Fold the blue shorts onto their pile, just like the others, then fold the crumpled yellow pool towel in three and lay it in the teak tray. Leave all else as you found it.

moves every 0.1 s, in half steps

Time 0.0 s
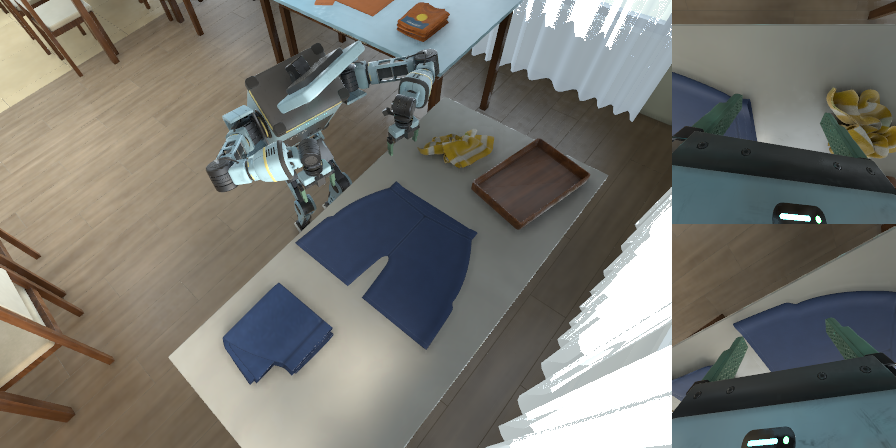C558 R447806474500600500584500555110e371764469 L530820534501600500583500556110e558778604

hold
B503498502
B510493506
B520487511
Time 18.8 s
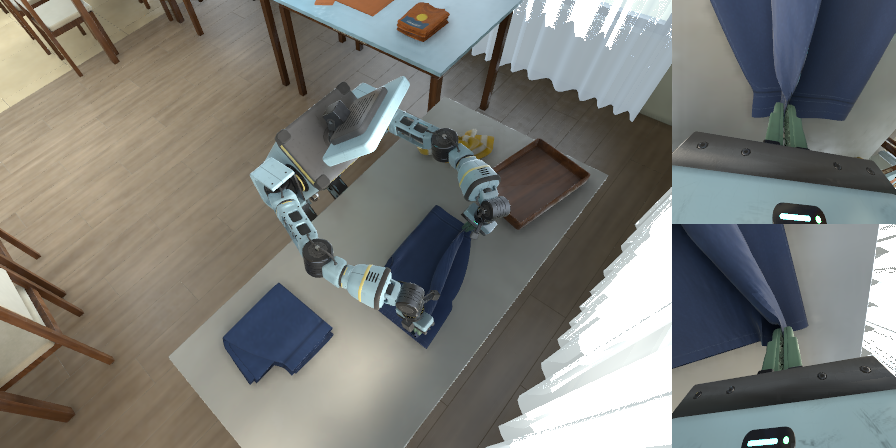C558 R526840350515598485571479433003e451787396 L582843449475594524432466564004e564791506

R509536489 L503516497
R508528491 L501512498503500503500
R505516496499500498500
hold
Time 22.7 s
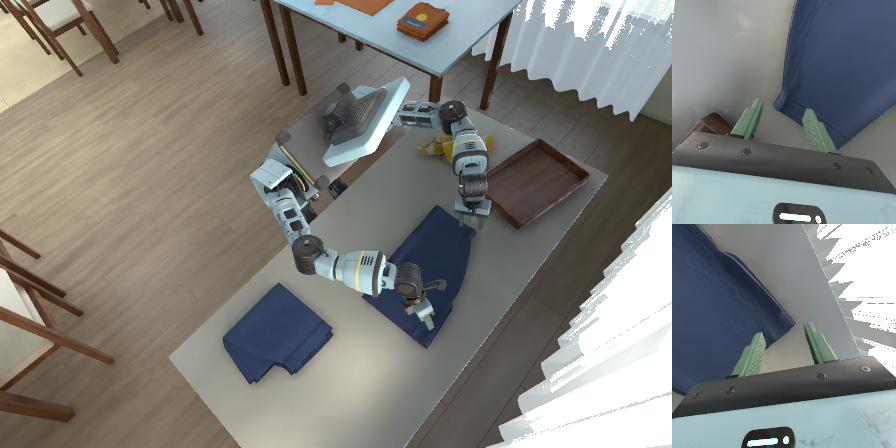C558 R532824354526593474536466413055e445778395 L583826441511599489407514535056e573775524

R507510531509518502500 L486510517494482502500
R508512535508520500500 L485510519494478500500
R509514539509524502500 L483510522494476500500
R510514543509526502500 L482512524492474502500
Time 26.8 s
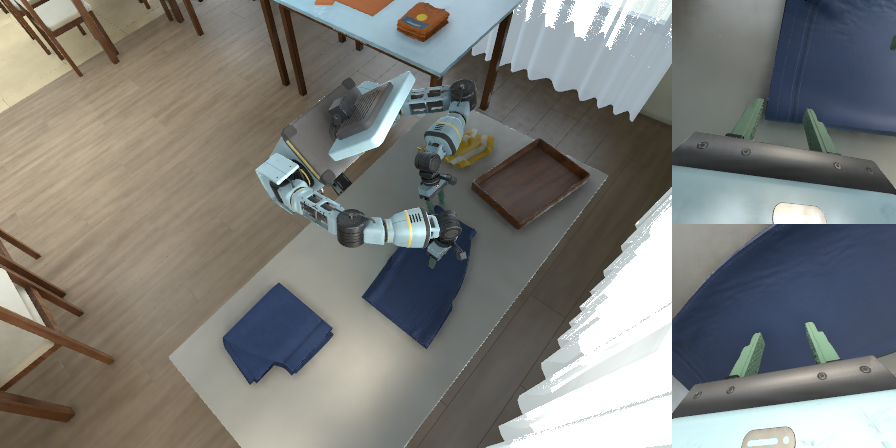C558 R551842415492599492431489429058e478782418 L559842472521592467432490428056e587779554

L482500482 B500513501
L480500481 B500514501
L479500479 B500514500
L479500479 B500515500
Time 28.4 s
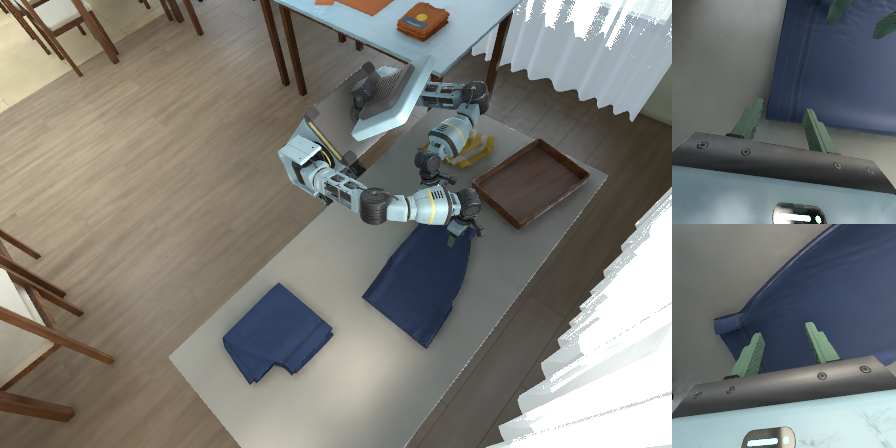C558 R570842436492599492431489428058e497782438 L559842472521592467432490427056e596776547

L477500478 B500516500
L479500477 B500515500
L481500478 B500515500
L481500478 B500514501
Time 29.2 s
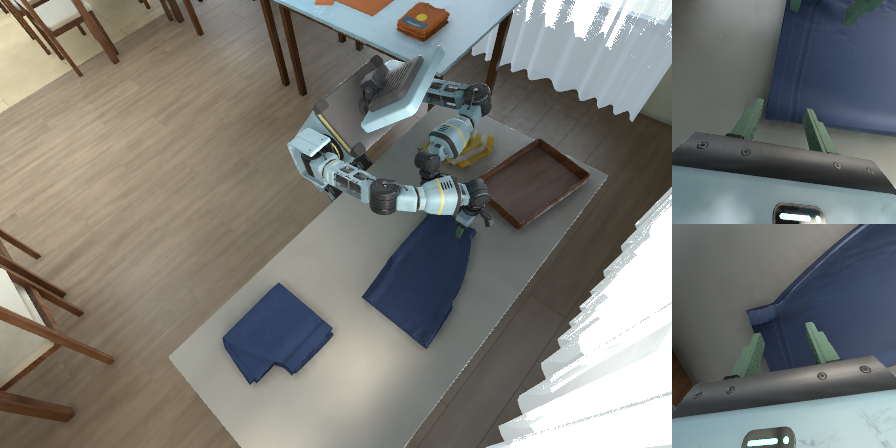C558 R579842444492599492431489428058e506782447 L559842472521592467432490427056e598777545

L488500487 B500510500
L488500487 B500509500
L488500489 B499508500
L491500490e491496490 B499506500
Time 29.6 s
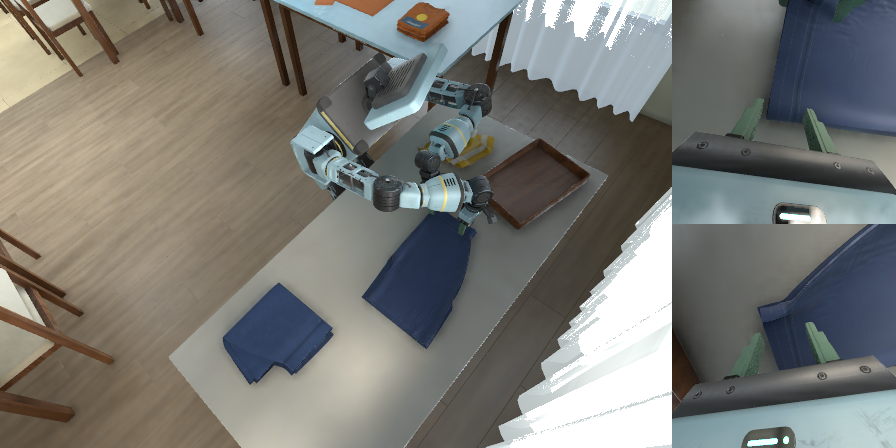C558 R581842447492599492431489428058e508782450 L559842472521592467432490427056e598778546

L491500492e491492492 B500505500
L494500493 B500504500
L497500497 B500503500
L498500499 B500502500
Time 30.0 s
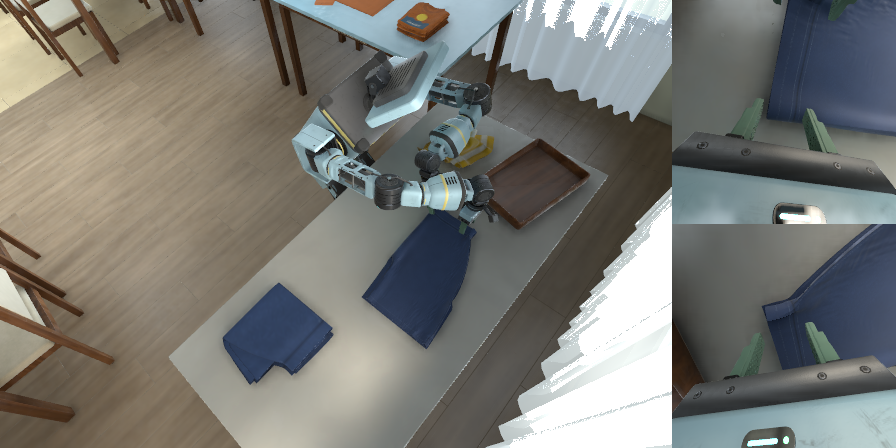C558 R582842448492599492431489428058e510782452 L559842472521592467432490427056e598777546

hold
hold
hold
R500506500 L500504500
R500512500 L500510500
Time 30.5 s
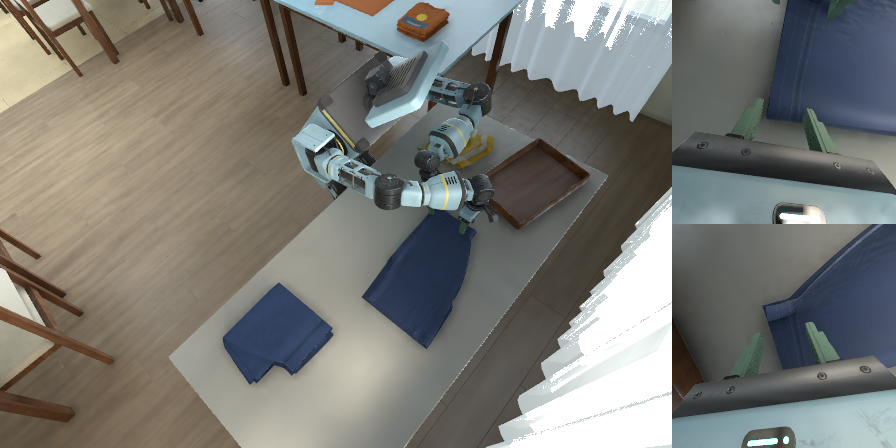C558 R582843448492599492431489428058e510782452 L559843472521592467432490427056e598777545

R498516501 L500516500
R499518502 L501518498
R499522502 L501518498499500502500
R501522502 L502518499
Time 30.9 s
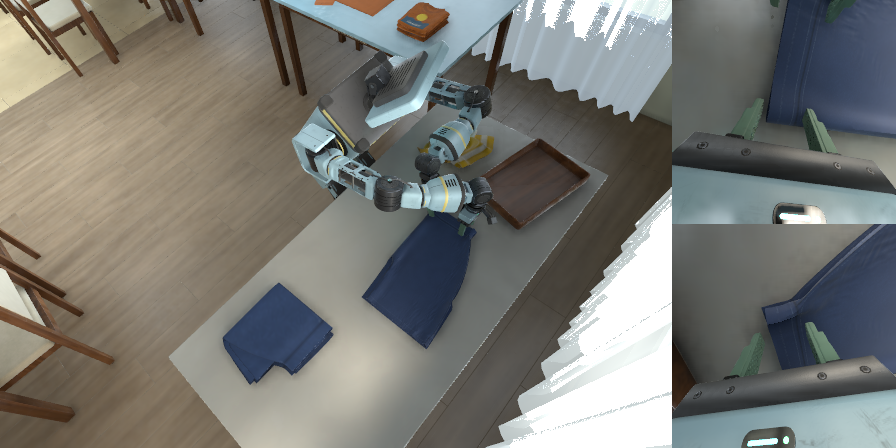C558 R582847449492599492431489428058e510784451 L559847472520592467432489428056e598779545

R500522500 L502518499
R500520500 L500518500500502500500
R498516501 L499514498
R498514501 L502510499
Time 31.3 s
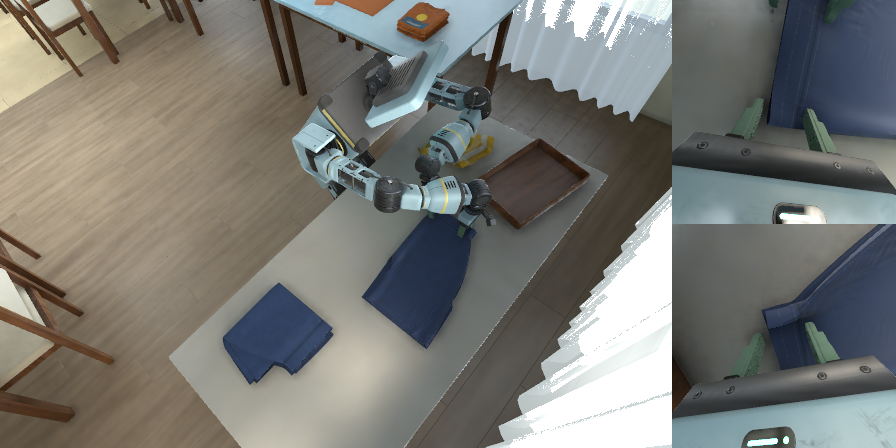C558 R582850449493599492431489428058e510786451 L559849472520592467431489428056e599781545

L502510499
L502510499501500502503
L501510498501500502503
R498514501
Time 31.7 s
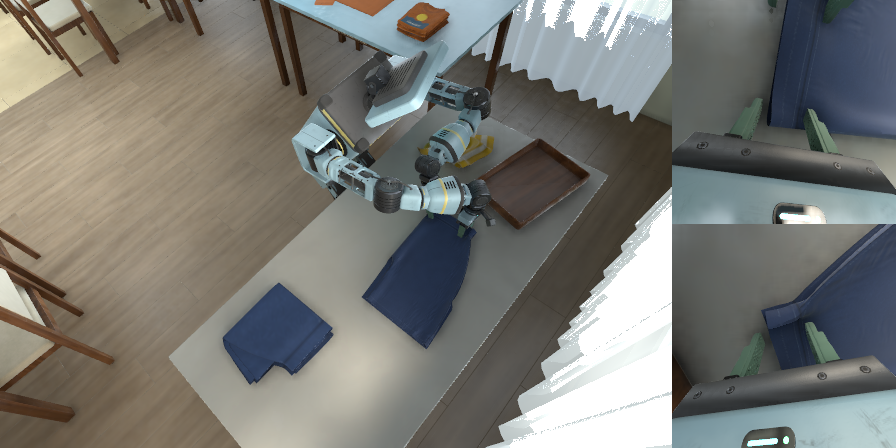C558 R582850449494600492431490428058e509786451 L559849471520592467431489428058e599781545

hold
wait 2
R497512497499498504492 L499510498501500502491
R494512495499498504484 L498510494499500502483
R489510491497500503500 L493508490
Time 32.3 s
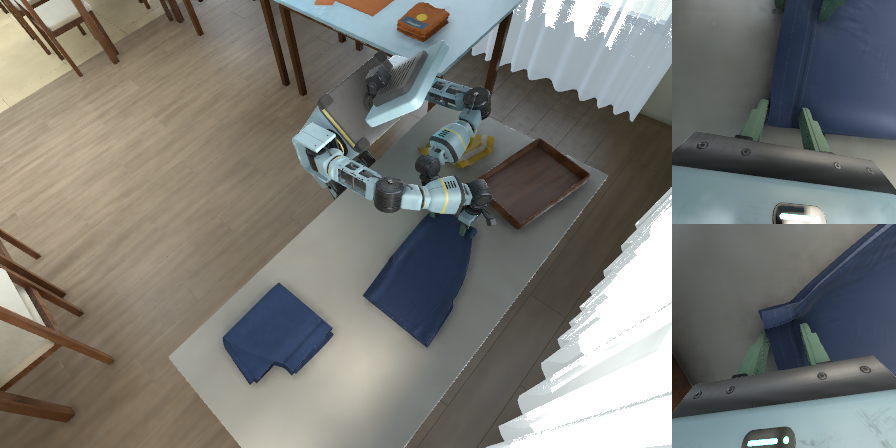C558 R582850449493599492432490428043e510786451 L559849472520592467432489428042e599782545

R488510489497500503490 L490508486497500503491
R490510488497500505500 L490508486
R493510492497500505495 L493508490497500505493
R491510490497500505500 L493508492495500506500
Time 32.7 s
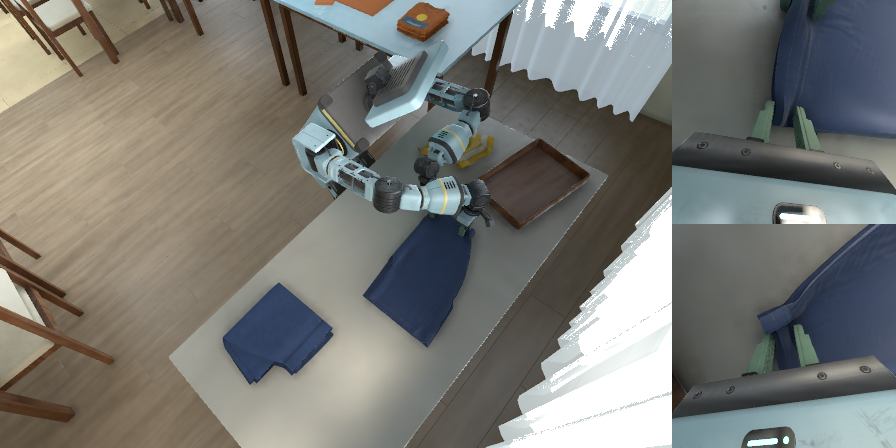C558 R580850447491599490432487428028e509785451 L557849470519592465432487428027e598782544

R491510490497500505492 L496508493497500503493
R491510490497502505500 L493508492497500503500
R493510492497500503493 L494508493497500505494
R493510492 L494508493
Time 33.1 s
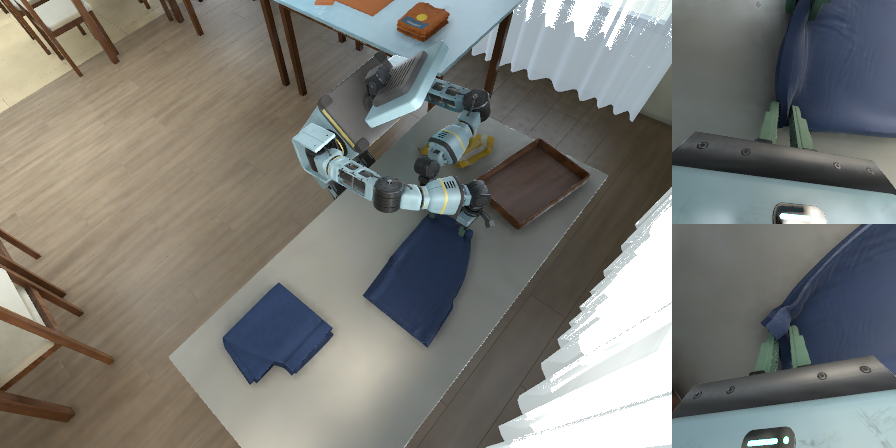C558 R579850446489599488432483428016e509785451 L556849468516591462432483428015e598783544

R493512492501500502492 L494508493501500502492
R493512492501500502492 L494508493502502499492
R493514490500500500494 L494510493502502499495
R495512491500500500494 L494510495502500499495
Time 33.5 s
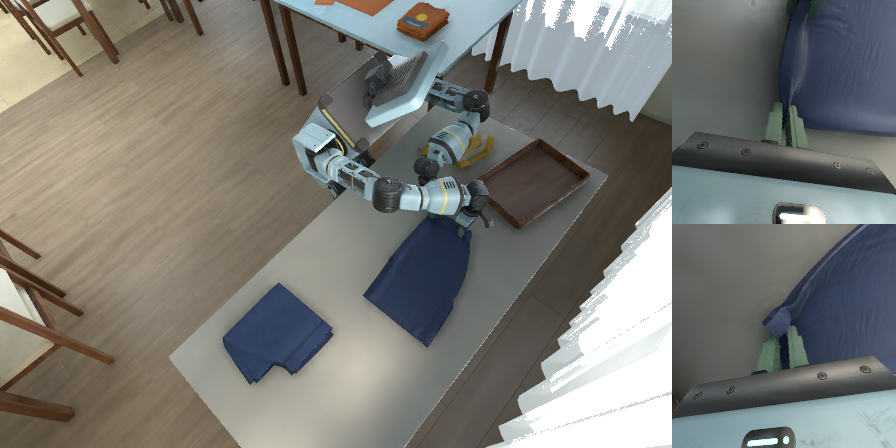C558 R578850445489598487432483428012e508785450 L556849467516591462432482429007e598783543

R496512495501502502494
hold
hold
hold
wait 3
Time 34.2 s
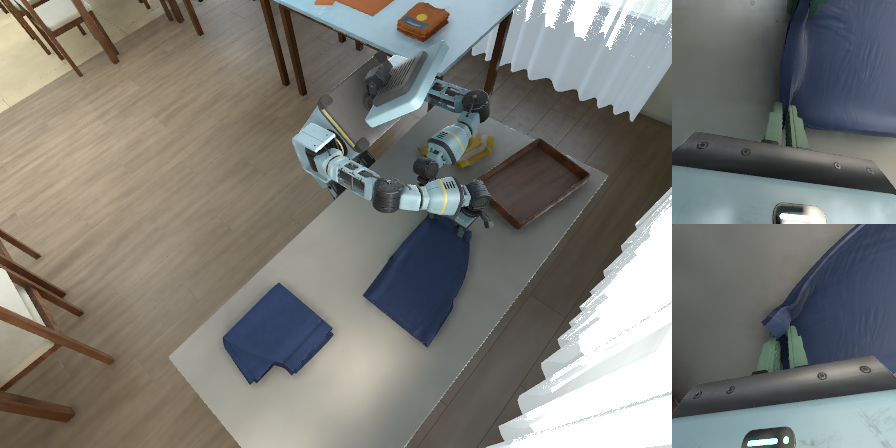C558 R578850445488598487432482429012e509785450 L555849467517591462432483429007e597783543

R498498494502502499500 L499500496502502501500
R500482494503502497500 L499488496504504499500
R500470492505504496500 L501476496505506496500e492478494
R498460492505506496500 L501466496507506496500
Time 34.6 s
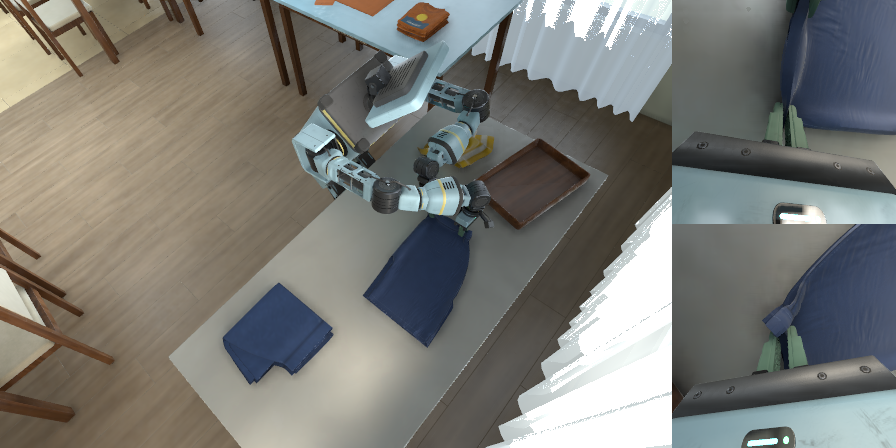C558 R578846444489599489431485430012e507783449 L555846466517592464430485430005e597781543

R500454492505506494500 L503456497505506494500
R500452492505506494500 L503454497505508494500
R499450490507508494500 L505448494507508494500
R497448488507510494500 L503448497507508494500
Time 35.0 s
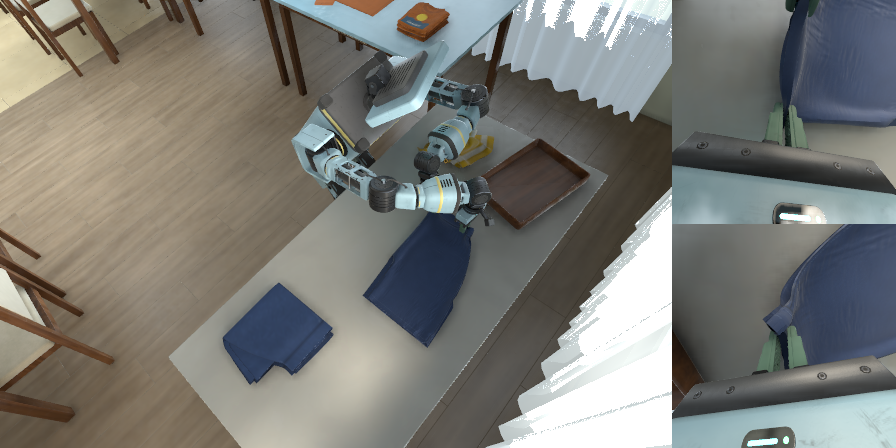C558 R578837442492599493427490432011e505779448 L556837466518592466427490433005e595775542

R497446488506510492500 L505446496506510492500
R499448490506510492500 L506448498506510492500
R500450492507510494500 L508450498506510492500
R500452492507510494500 L508452500506512492500
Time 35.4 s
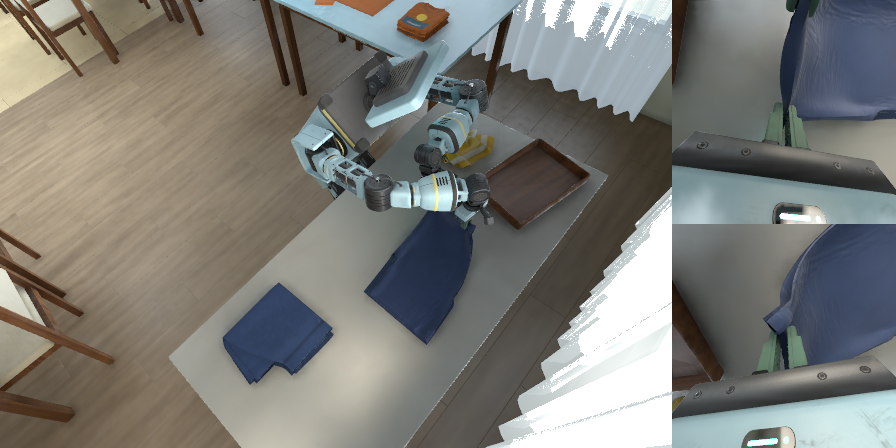C558 R577825440498600499421498438011e502774446 L557825465522593469421498438005e593769543

R500454492504512493500 L511454501506514492500
R500456494504514493500 L513456502506514492500e495472510
R501456496506516492500 L518456505506516492500
R503456497507520490500 L521456508505520490500
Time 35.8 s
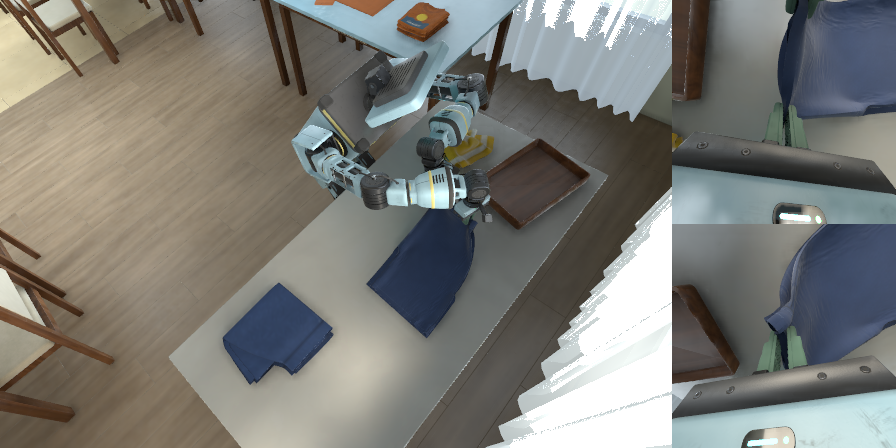C558 R577815439504600503415505447011e499771446 L560815466524593471415505447005e591764544

R504456499505522490500 L524458512505522490500
R504458501505524490500 L529456512505524488500
R504458501505524488500 L531458512505526488500
R503458503505526488500 L531458514505526488500
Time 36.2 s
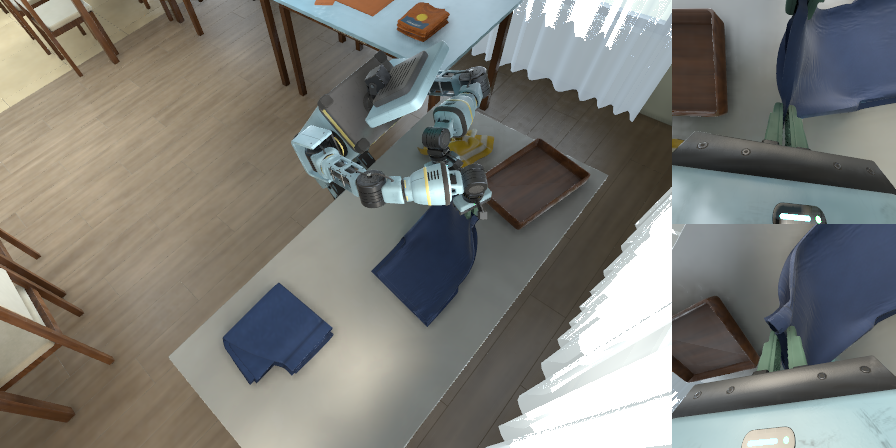C558 R578806438513599505408514463011e496767445 L566806468526592470408514463005e593760549

R504456505505526488500 L533456513505526488500
R504456505505526488500e479472500 L533456513504526486500
R504458507502526487500e479474498 L533458513502526487500
R502458508500526487500e479476498 L531458514502526487500
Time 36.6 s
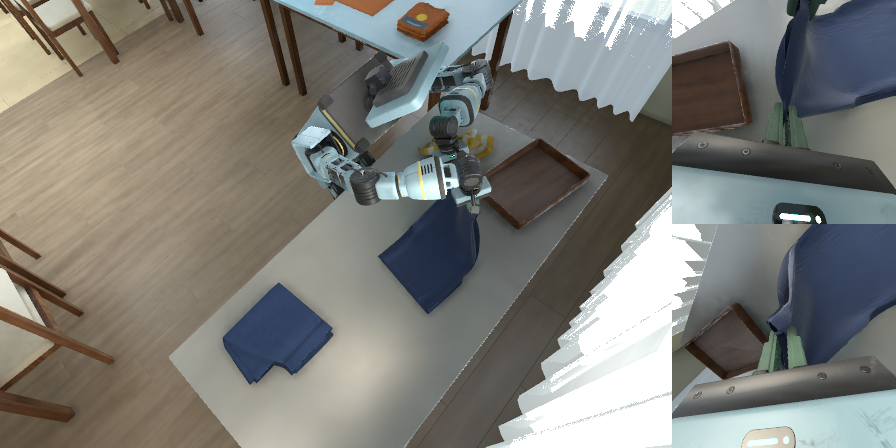C558 R579796440523597504404523482011e492762444 L573796471528590467405524482005e596757555

R501458510500526487500 L529458512502526487500
R500456508503524489500 L528456511500526487500
R501456510501522489500 L526456511499524488500
R501458512501522489500 L526458511499522490500
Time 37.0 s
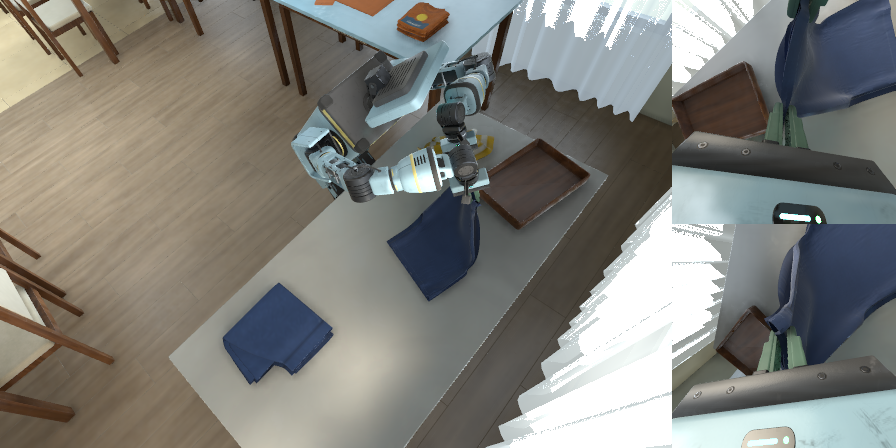C558 R579787441532595500405532500010e488757444 L579787473530588462405532500005e598754560

R500458515499522488500 L524458512501522489500
R500458513499522488500 L524458512499522488500
R500458515499522490500 L526458511499522488500
R503458516499522490500e497490505 L527458513499522490500e516508520
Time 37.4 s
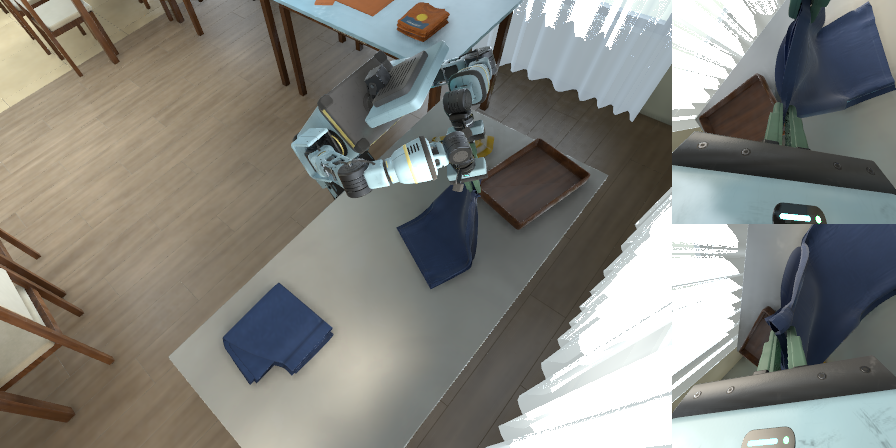C558 R579778444539592494410540515010e484752446 L584778476531585457410540515005e600752566

R503458518497522490500e502498501 L526458511497522490500e514512519
R502460514497520488500e501498502 L526460509497522488500
R500458515497520488500e504494505 L523456506497520488500
R498456513497520490500e506494507 L518454505497520488500
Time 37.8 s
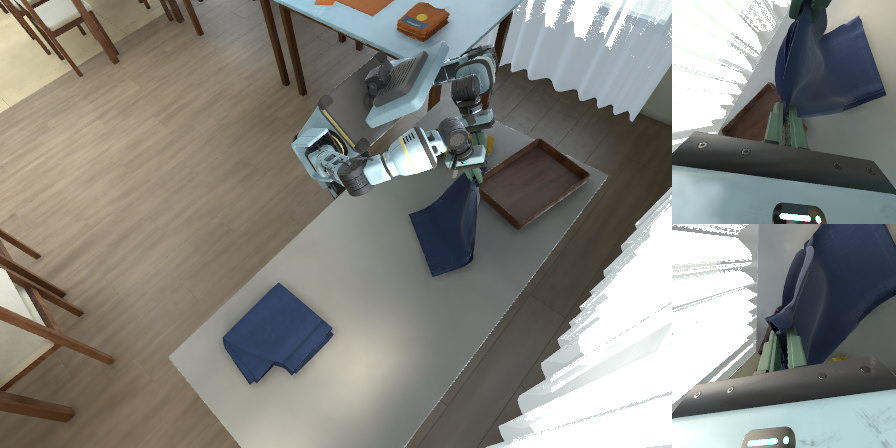C558 R579769448545588485417547528010e485751446 L590769478530582451416547528005e603753570

R497456511495518491500e509496508 L516456504495520491500
R496456509495518491500e507494508 L517456501495518491500
R496454507495518489500 L515456500495518489500
R493450506495518489500 L510450497495518489500e500500500
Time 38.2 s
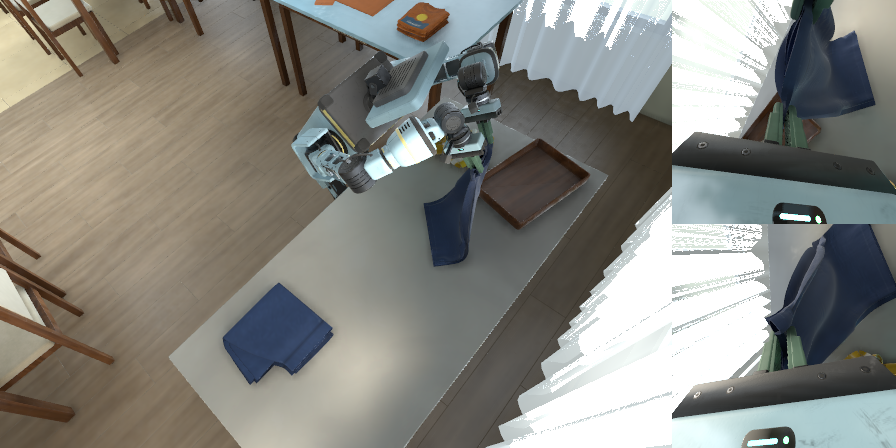C558 R579760450548584476425554538010e486749448 L593760478528578444425554538005e603752573

R492448509495516489500e501480516 L508448498495518489500e500504494
R494444508493516490500e507486517 L509446495493518490500e496498495
R495444506493518490500e508482521 L511444495493516490500
R493442506493518490500 L510444497493516490500
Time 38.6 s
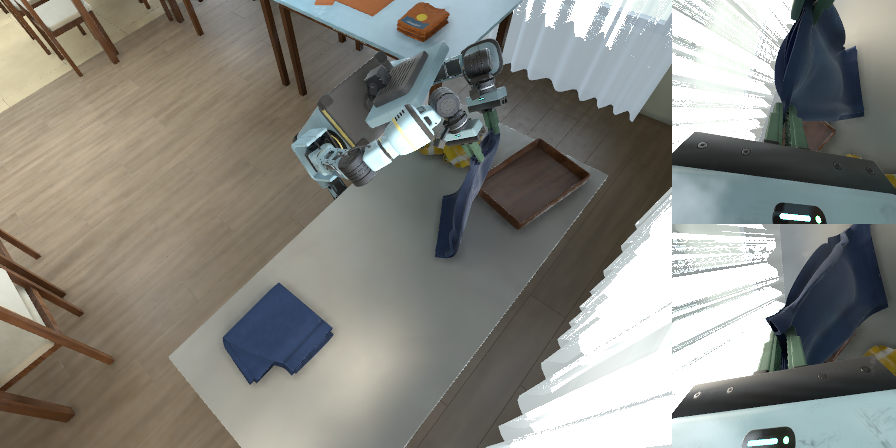C558 R577749451551580467433561543010e486745452 L595749478526574438433560544005e602751572

R493444506493516490500 L508446498493516490500
R493448506493514492500 L507448496491514490500
R495454506494512493500 L505452494493514492500
R497458503494512493500 L505458496494512493500
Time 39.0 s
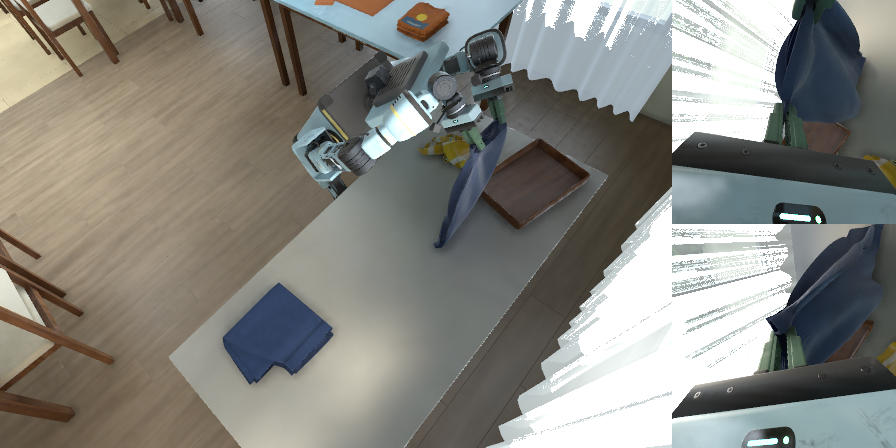C558 R576737453551574456444567548010e487740458 L597737477524568431444568548005e600748572

R497466503494510493500 L503466497494510493500
R497474503494506495500 L504474499494506495500e498500492
R499484502497504497500 L502486499497504497500
hold
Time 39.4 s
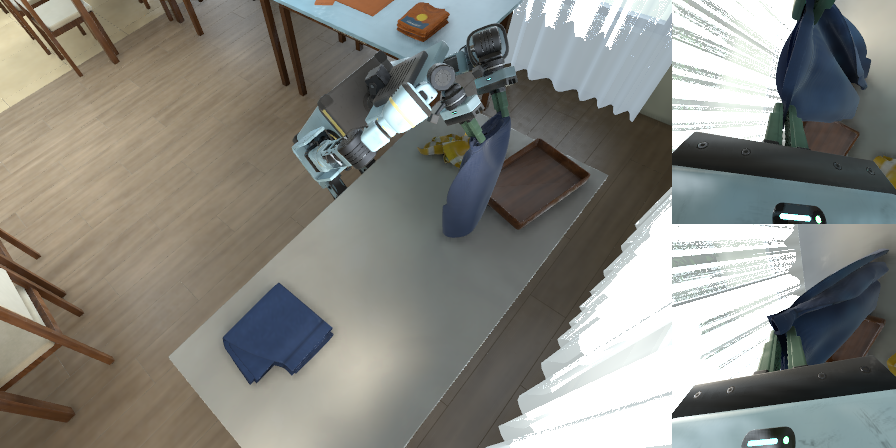C558 R575731453551571451449571549010e487737461 L597731477522565428449571548005e600748571

R500500500500500500500
L500500500
hold
hold
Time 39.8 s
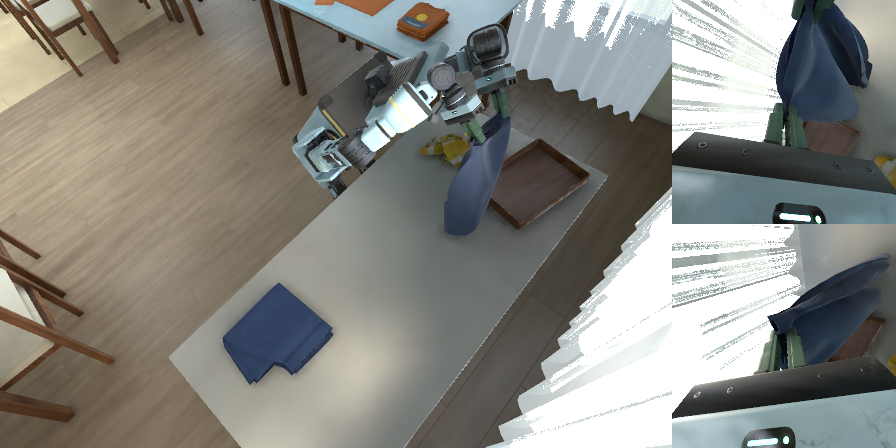C558 R575731453551571451449571549010e487737461 L598731476522565427449571548005e600748571

hold
hold
hold
hold
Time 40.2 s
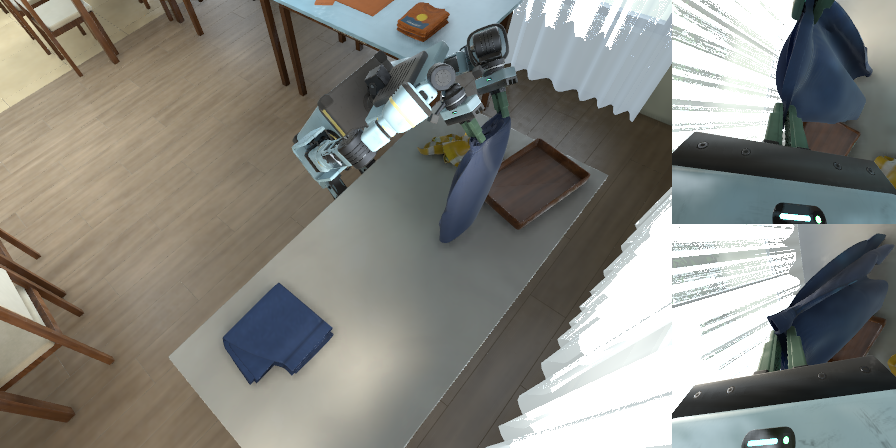C558 R575731453551571451449571549010e487737461 L598731476522565427449571548005e600748571

hold
hold
hold
hold
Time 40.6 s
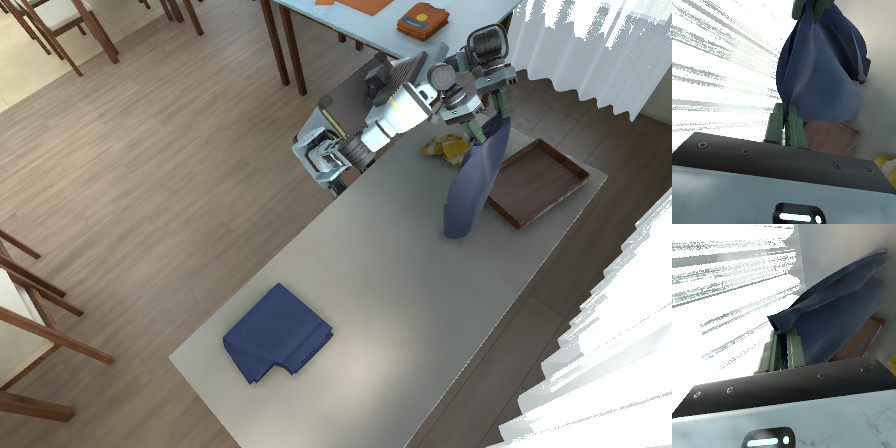C558 R575731453551571451449571549010e487737461 L597731476522565427449571548005e600748571

hold
hold
hold
hold
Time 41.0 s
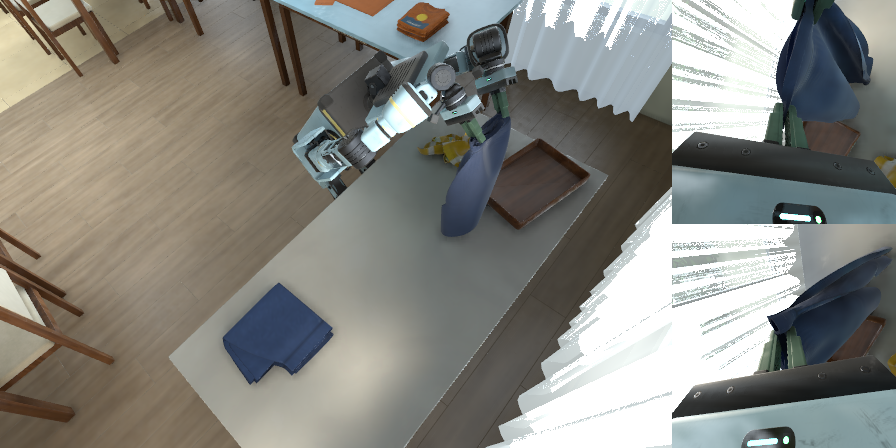C558 R575731453551571451449571549010e487737461 L597731476522565427449571548005e600748571

hold
hold
hold
hold
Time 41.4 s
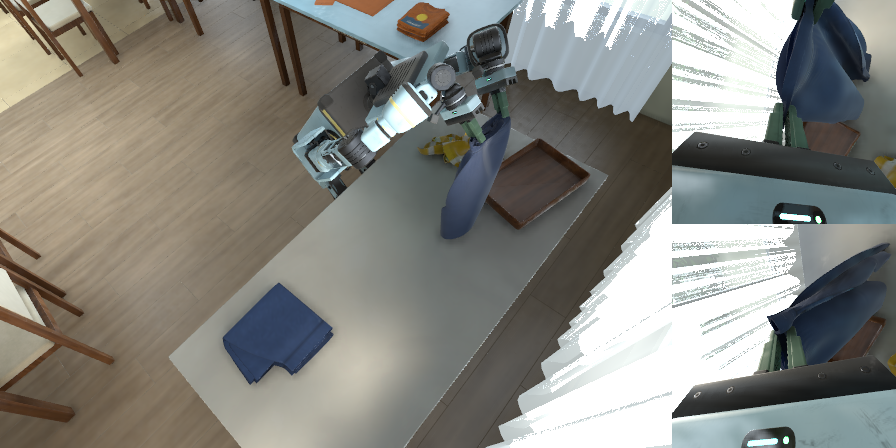C558 R575731453551571451449571549010e487737461 L597731476522565427449571548005e600748571

hold
hold
hold
hold
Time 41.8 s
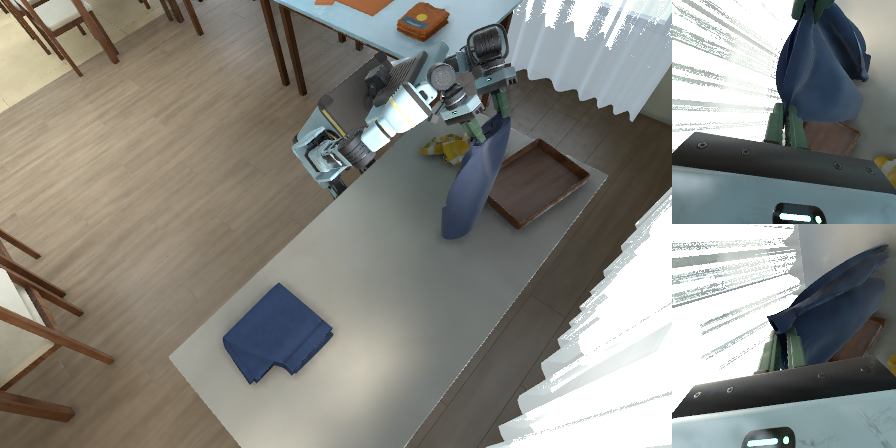C558 R575731453551571451449571549010e487737461 L597731476522565427449571548005e600748571

hold
hold
hold
hold
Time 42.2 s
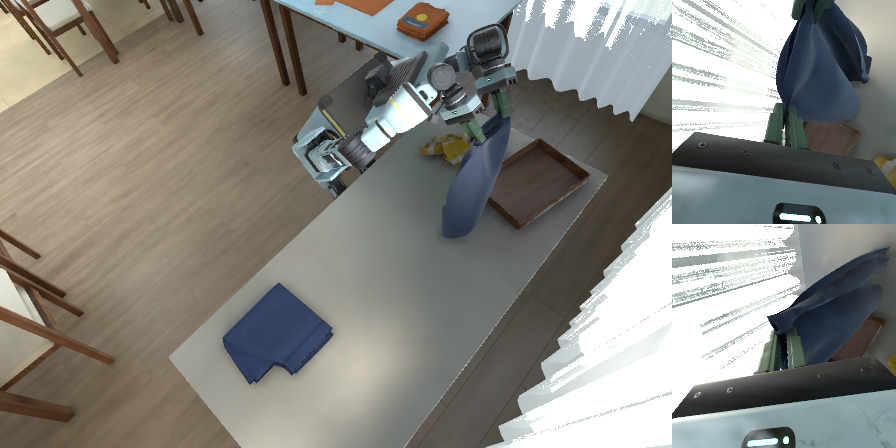C558 R575731453551571451449571549010e487737461 L598731476522565427449571548005e600748571

hold
hold
hold
hold
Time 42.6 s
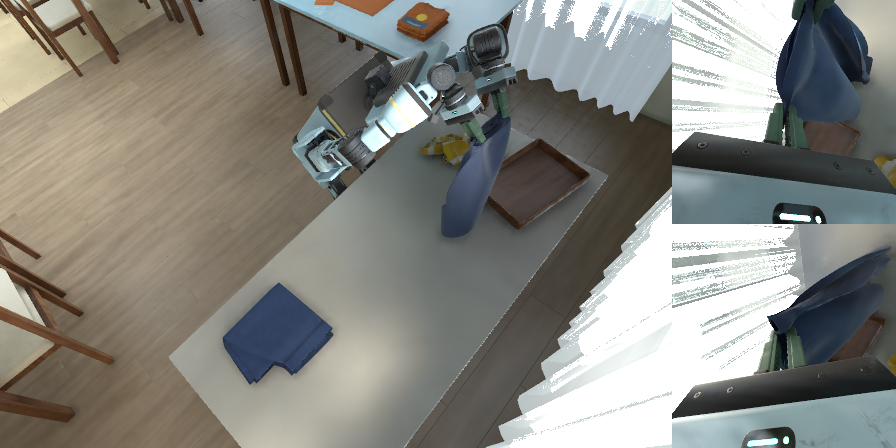C558 R575731453551571451449571549010e487737461 L598731476522565427449571548005e600748571

hold
hold
hold
hold
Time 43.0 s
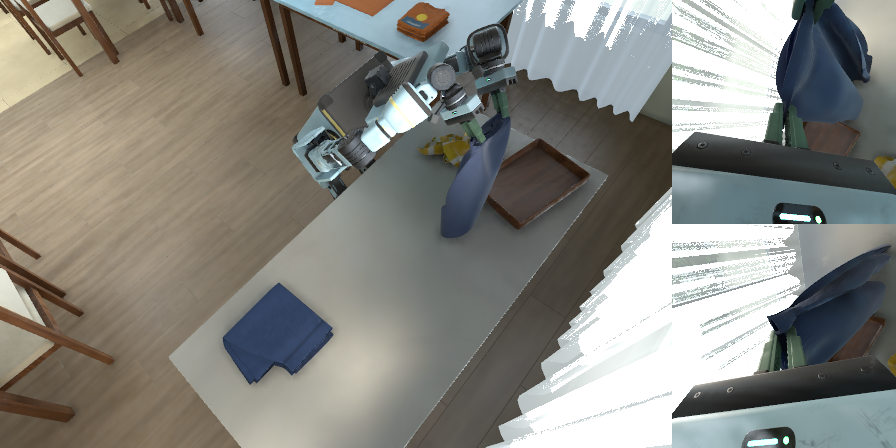C558 R575731453551571451449571549010e487737461 L598731476522565427449571548005e600748571

hold
hold
hold
hold
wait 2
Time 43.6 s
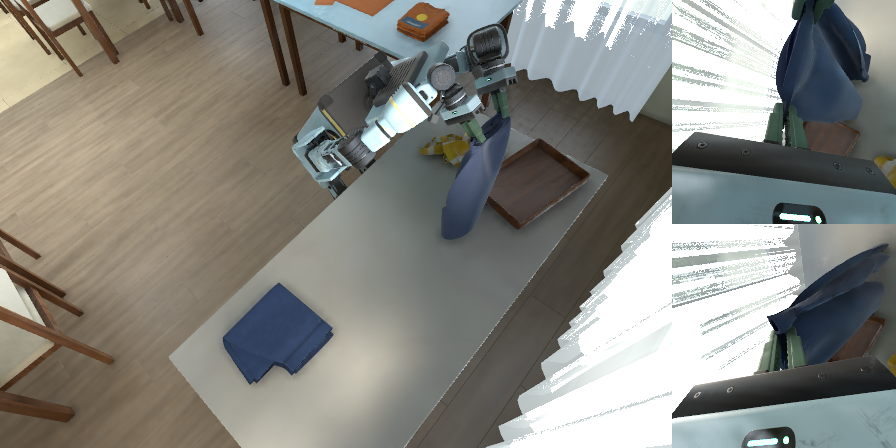C558 R575731453551571451449571549010e487737461 L597731476522565427449571548005e600748571

hold
hold
hold
hold
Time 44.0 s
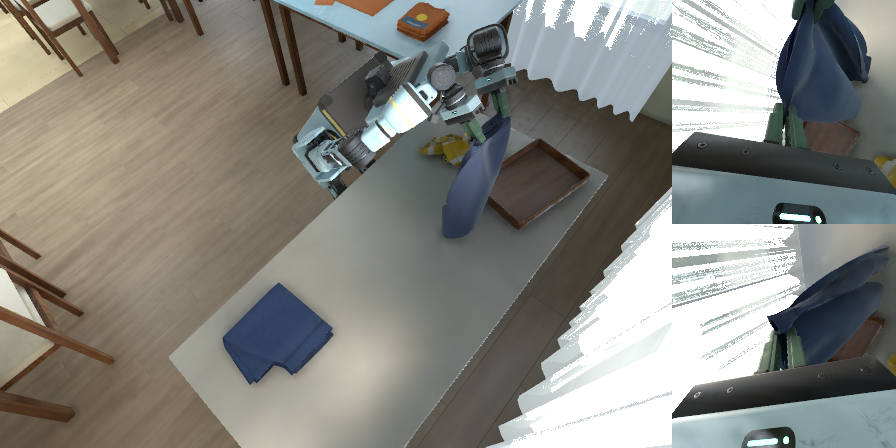C558 R575731453551571451449571549010e487737461 L597731476522565427449571548005e600748571

hold
hold
hold
hold
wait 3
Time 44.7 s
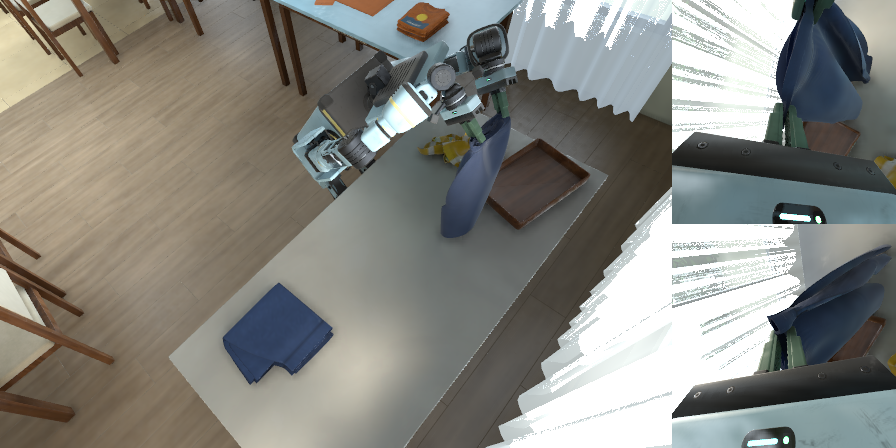C558 R575731453551571451449571549010e487737461 L598731476522565427449571548005e600748571

hold
hold
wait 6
Le500502494
Le503514482
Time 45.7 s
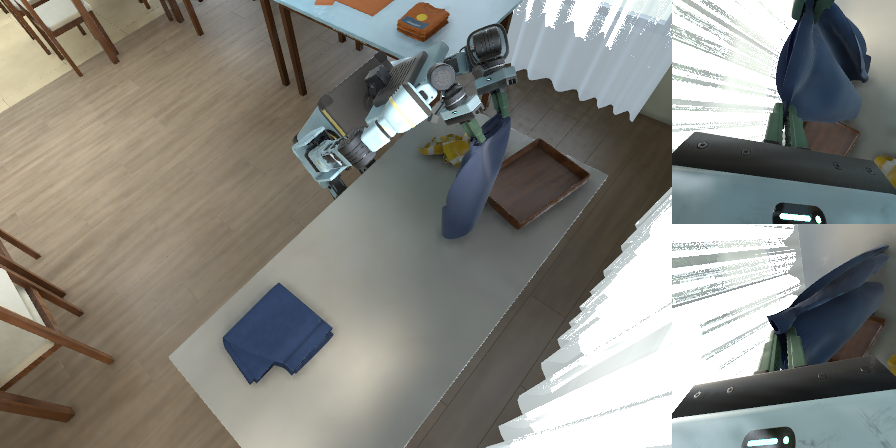C558 R575731453551571451449571549010e487737461 L597731476522565428449571548005e600748570

Le505524474
Le502522472
Le500520473
L500496500502500499500e495512476
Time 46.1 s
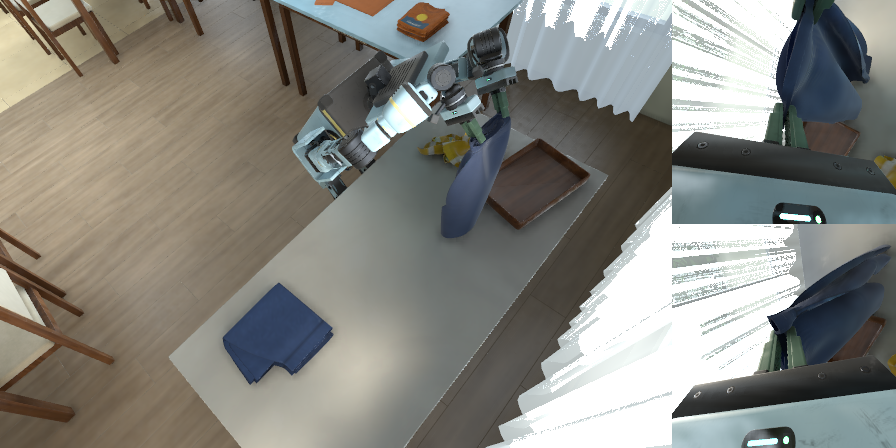C558 R575731453551571451449571549010e487737461 L597731476522565428449571549005e600753565

R501494502503500497500 L500490500503500497500e491500484
R500492500507500496500 L500484500507500496500e483484490
R498490499509500495500 L498480501509500495500
R498488499509500495500 L500476500508500493500
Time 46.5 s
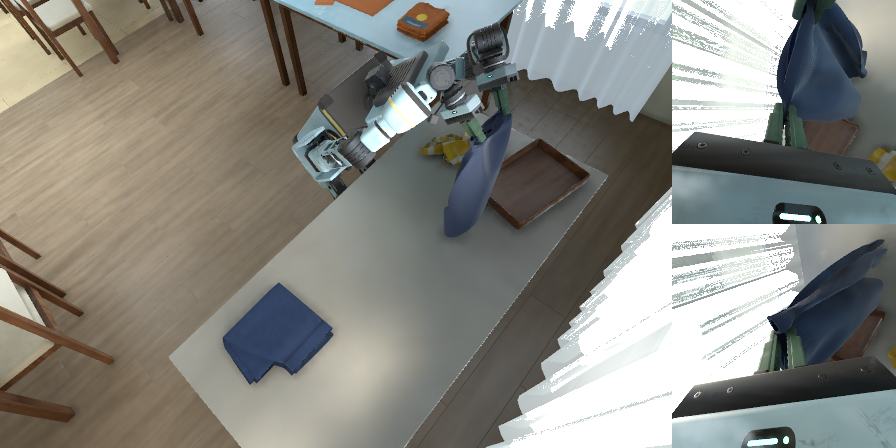C558 R575730453553572455451570552010e487737461 L598728476524569431451569552005e597750562

R500486500510500493500 L500474500510500493500
R501486502510498493500 L501474502512500492500
R500488500510498493500 L498472501512500490500
R498488501510500493500 L499472498510500491500
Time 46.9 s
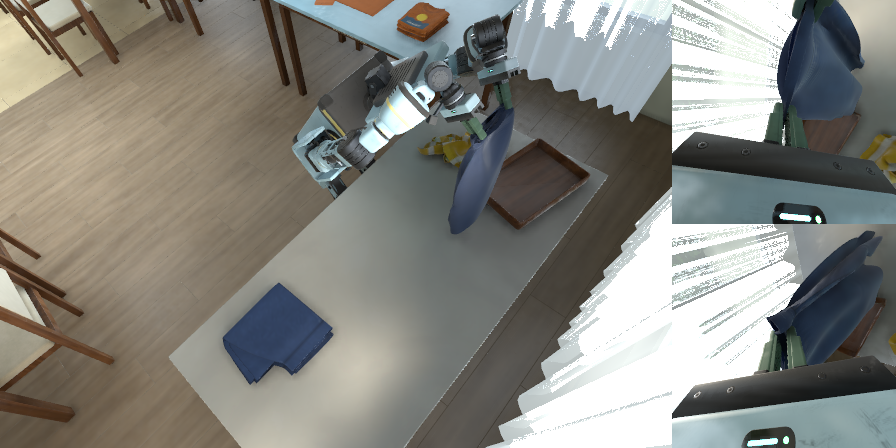C558 R575727453557572461454568557010e487737461 L598722476528573437454567558005e589743559

R498488501511500495500 L499474498508500493500
R500488500509500495500 L500480500509500495500
R502492501507500496500 L500484500507500496500
R501494502505500496500 L500488500
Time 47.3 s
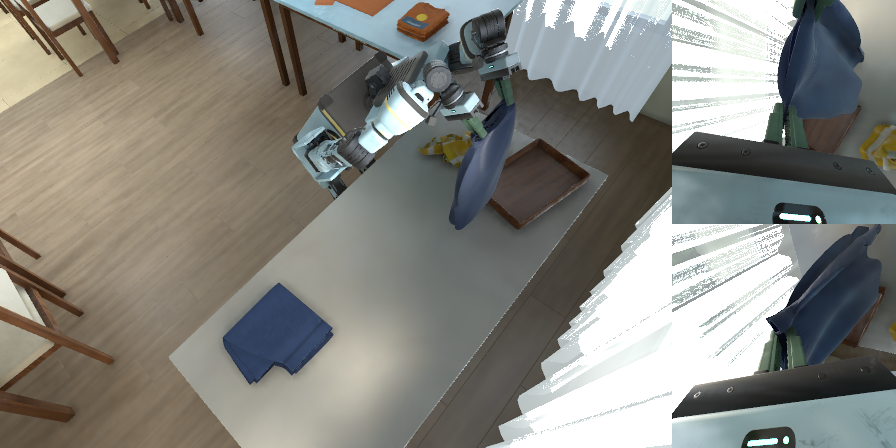C558 R575725453560573466456565562010e487737461 L598718476530576442456565562005e579737556

L501494502501500498500
L501498502
R500500500
hold
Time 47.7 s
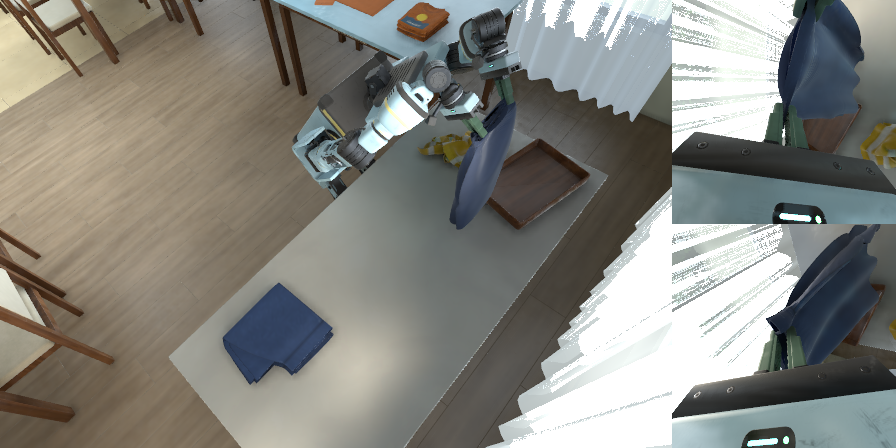C558 R575725453560572466456565562010e486737461 L598718476531576442457565562005e578737556

hold
hold
hold
hold
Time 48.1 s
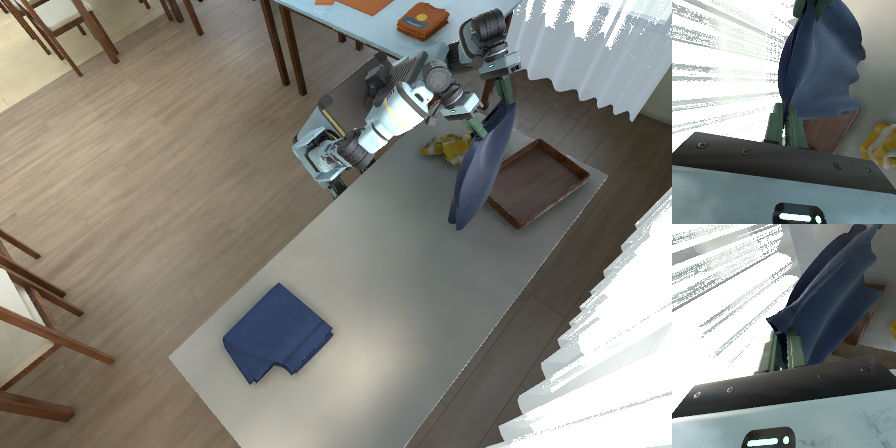C558 R575725453560572466456565562010e486737461 L598718476531576442457565562005e578737556

B500498500
B500496499
B500494499
B500492499
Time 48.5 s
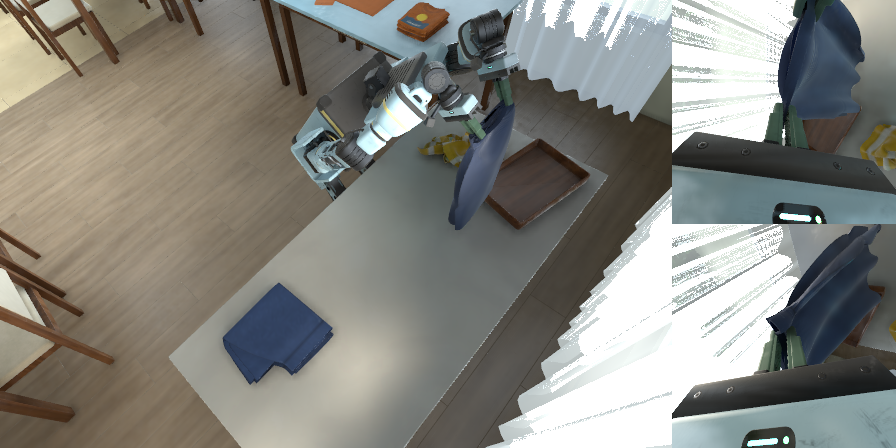C558 R574725452560573466457565562010e485737460 L596718475530576442457565562005e577737555

B499490499
B499489498
B500487497
B500485497
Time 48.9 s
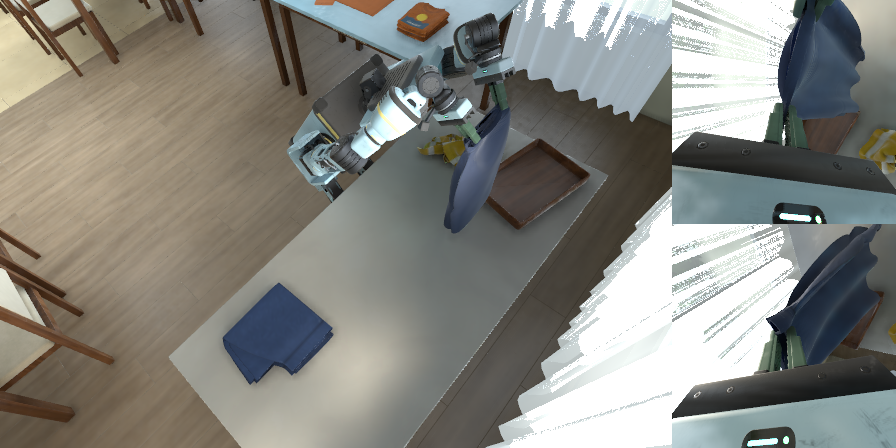C558 R569725448560572465457565563010e481737456 L592717471530575442457565562005e574737551

B499483497
B499481497
B499479497
B499478497
